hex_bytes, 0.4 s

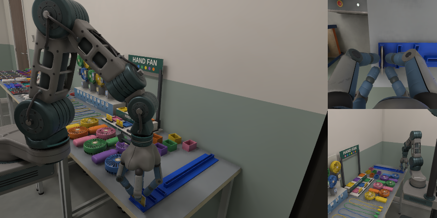R -43 411 494, -1 100 0, 100 1 2, 24, tips 0 -21 157, 21 0 157, 0 22 157, -22 0 157. Base. Camera 464, 2 30 95, 100 -7 0

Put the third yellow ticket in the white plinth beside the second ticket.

8017F988D800800800DA1800800800800800800800800800800800800800800800
